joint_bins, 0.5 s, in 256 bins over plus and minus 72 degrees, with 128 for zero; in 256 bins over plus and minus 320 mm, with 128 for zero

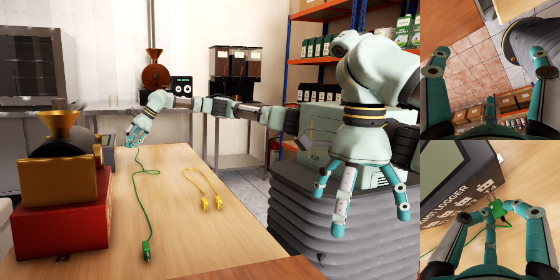R joints 98 67 -91 59 -110 73 -50, 615 -626 910, 57 -6 -82, -77 -37 -52, 14, tips 0 -5 147, 29 17 146, -4 5 147. L joints 106 64 -70 127 -121 146 -80, 332 306 987, 0 0 -100, 0 -100 0, 142, tips 0 82 147, 71 -41 147, -71 -41 147. Torso joints 222. Base. Camera 724 638 1209, -35 -91 -22, -93 36 1

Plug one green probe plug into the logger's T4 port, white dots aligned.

127 119 129 111 132 129 119 29 128 129 127 127 127 127 129 127 126 128 128 128 128 128 128 128 255 128 128 128 128 128 128 128 128 128 128 128 128 128
